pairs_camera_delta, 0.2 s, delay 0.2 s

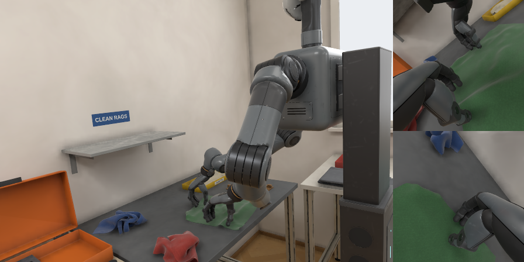R 18 326 1213, 22 97 9, -93 19 30, 26, tips 17 25 124, 25 67 125, 6 69 124, -15 69 121. L 89 341 1034, -7 97 23, 83 18 -52, 52, tips 17 -11 123, 27 -79 124, 6 -80 124, -16 -80 121. Base. Camera 502, -8 -99 -13

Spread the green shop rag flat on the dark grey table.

R: position x=-5 y=+4 z=+5 rotation rx=-0.1 ry=+0.1 rz=-0.6 grip=+2 thumb thumb_x=+0 thumb_y=+0 thumb_z=+0 index index_x=+0 index_y=+4 index_z=+0 middle middle_x=+0 middle_y=+1 middle_z=+0 ring ring_x=+0 ring_y=+0 ring_z=+0 | L: position x=-1 y=+3 z=+0 rotation rx=+0.0 ry=+0.0 rz=+0.2 grip=-1 thumb thumb_x=+0 thumb_y=-1 thumb_z=+0 index index_x=+0 index_y=+0 index_z=+0 middle middle_x=+0 middle_y=+0 middle_z=+0 ring ring_x=+0 ring_y=+0 ring_z=+0 | base forward=+0 left=+0 turn_left=+0.0
